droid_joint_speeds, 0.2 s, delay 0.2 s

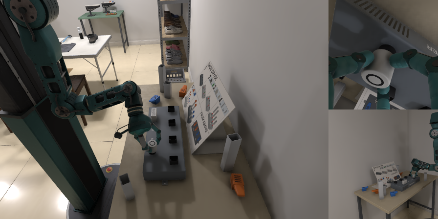R joints -17 -13 118 -49 -94 -87, 364 -22 98, 28 -9 -96, -18 97 -14, 31, tips 0 -23 150, 16 9 146, -26 15 152. Torso joints 741. Base. Camera 553 -496 689, -19 76 -62, 98 20 -6

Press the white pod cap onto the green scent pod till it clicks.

[-0.03, -0.04, 0.20, -0.02, -0.12, -0.09, 0.90, 0.000, 0.000, 0.000, 0.000, 0.000, 0.000, 0.000, 0.000, 0.000, 0.001, 0.000, 0.000, 0.00]
